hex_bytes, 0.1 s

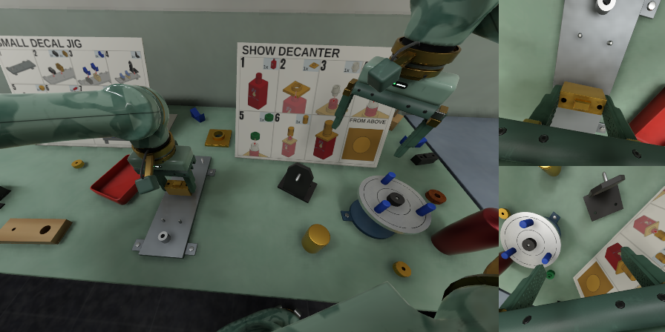R 229 225 264, 0 100 0, -74 0 67, 110. L -173 365 237, 0 100 0, -100 0 8, 57. Base. Camera 1208, 0 77 64, 100 0 0

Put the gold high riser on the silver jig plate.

8008008008008008000007FB802821800800800912800800800
